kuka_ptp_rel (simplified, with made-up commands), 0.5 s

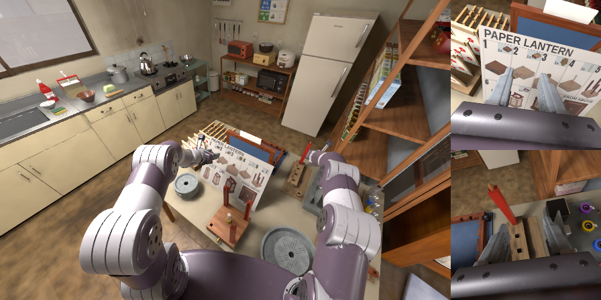R joints 13 58 26 46 90 -10 98, 729 -380 989, 69 -33 -65, -44 -90 0, 56. L joints 9 6 72 65 114 28 43, 596 179 1051, 75 -31 -59, -38 -93 0, 42. Torso joints 800. Base. Camera 26 12 1678, 69 13 -71, 18 -98 0

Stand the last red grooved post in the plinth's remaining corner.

R: PTP_REL {A1 0.06, A2 -1.47, A3 1.93, A4 -0.48, A5 -0.93, A6 0.07, A7 0.93}
L: PTP_REL {A1 0.13, A2 -1.12, A3 0.63, A4 0.59, A5 0.31, A6 0.22, A7 -0.44}
SET_base({forward 49.3, left -18.5, turn_left 3.71})
